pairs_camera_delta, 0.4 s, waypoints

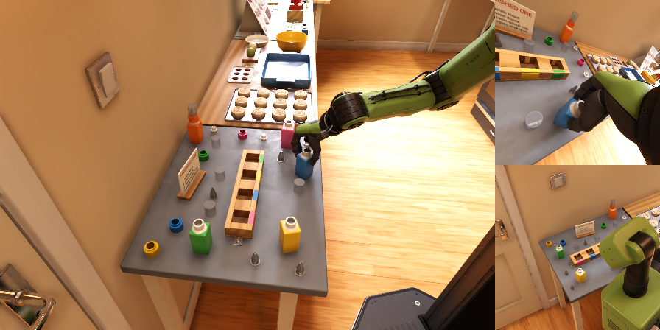R 167 -26 922, 2 76 65, -60 -52 61, 37, tips 15 16 125, 24 67 126, 6 68 125, -10 40 66. Base. Camera 657, -2 -76 -65

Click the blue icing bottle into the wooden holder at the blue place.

rotation rx=-0.1 ry=+0.0 rz=+0.0 grip=-19 thumb thumb_x=+4 thumb_y=+39 thumb_z=-12 index index_x=-2 index_y=-18 index_z=-6 middle middle_x=-1 middle_y=-18 middle_z=-7 ring ring_x=+0 ring_y=+0 ring_z=-5 | base forward=+0 left=+0 turn_left=+0.0
